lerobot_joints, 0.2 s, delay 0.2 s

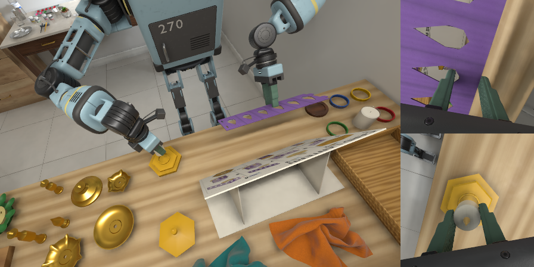R joints 81 44 -66 95 -99 91 -74, 490 -226 100, -10 17 -98, 86 51 0, 34. L joints 124 43 -125 128 -135 64 10, 482 189 145, 57 -1 -82, -82 1 -57, 35. Torso joints 464. Base. Camera 885 -110 659, -58 6 -81, 28 95 -13
{"right_j1.pos": 80.8, "right_j2.pos": 43.8, "right_j3.pos": -66.4, "right_j4.pos": 94.6, "right_j5.pos": -98.5, "right_j6.pos": 91.4, "right_j7.pos": -74.1, "right_grip.pos": 31, "left_j1.pos": 124.3, "left_j2.pos": 42.5, "left_j3.pos": -125.1, "left_j4.pos": 127.6, "left_j5.pos": -135.3, "left_j6.pos": 64.4, "left_j7.pos": 10.2, "left_grip.pos": 32, "t1.pos": 463.9, "forward.pos": 0.0, "left.pos": 0.0, "turn_left.pos": 0.0}

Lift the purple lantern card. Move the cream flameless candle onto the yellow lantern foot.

{"right_j1.pos": 78.0, "right_j2.pos": 43.3, "right_j3.pos": -67.6, "right_j4.pos": 92.7, "right_j5.pos": -100.8, "right_j6.pos": 88.1, "right_j7.pos": -75.8, "right_grip.pos": 26, "left_j1.pos": 118.3, "left_j2.pos": 41.3, "left_j3.pos": -125.8, "left_j4.pos": 125.1, "left_j5.pos": -141.6, "left_j6.pos": 63.8, "left_j7.pos": 12.7, "left_grip.pos": 27, "t1.pos": 463.9, "forward.pos": -0.1, "left.pos": 0.2, "turn_left.pos": 0.0}
